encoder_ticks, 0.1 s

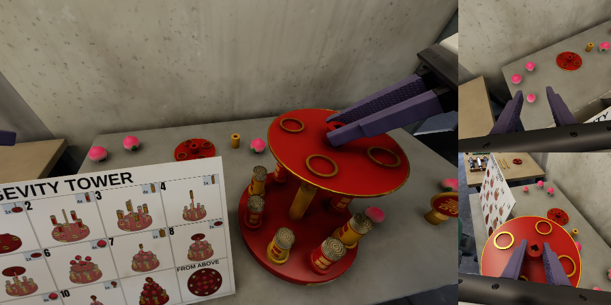R joints 72 69 -37 121 -63 82 -14, 393 -173 310, 23 66 -71, 94 -34 0, 33. L joints 105 105 -69 131 -82 77 19, 393 397 296, 68 -12 -72, -17 -98 0, 50. Torso joints 317. Base. Head 0 44. Camera 152 0 490, 72 0 -69, 0 -100 0
2871,2836,1632,3420,1332,2977,1886,33,3239,3247,1267,3542,1110,2929,2260,50,317,0,0,2048,2047,2548

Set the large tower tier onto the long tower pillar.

2854,2846,1631,3431,1327,2962,1878,23,3239,3247,1267,3543,1110,2929,2260,50,317,0,0,2048,2047,2548
